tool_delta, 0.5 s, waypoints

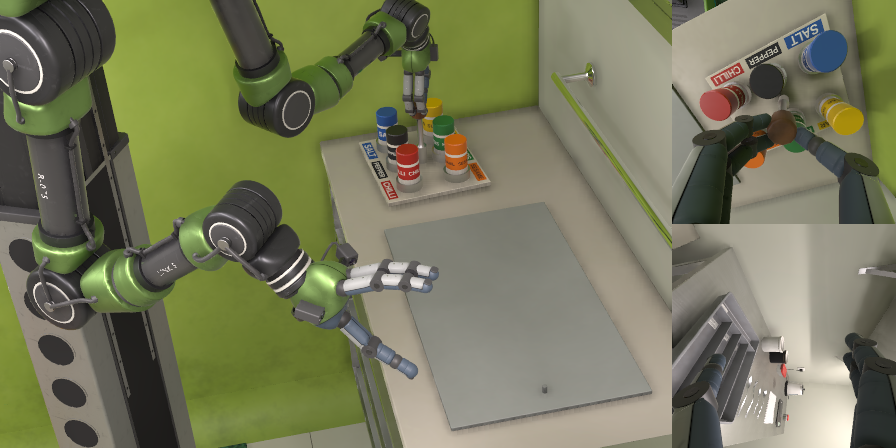R 5 841 999, 91 20 -36, 19 -98 -8, 126, tips 0 -75 146, 12 74 147, -12 74 147. L 59 1099 1993, 0 100 -1, 30 1 95, 21, tips 0 19 142, 12 -22 146, -12 -16 145. Base. Camera 1246, -6 57 82, 99 10 0

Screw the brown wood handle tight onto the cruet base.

R500501498500500500500i500500500m500500500 L504499499500501457505t500502499i500498499m500493500 B500500501
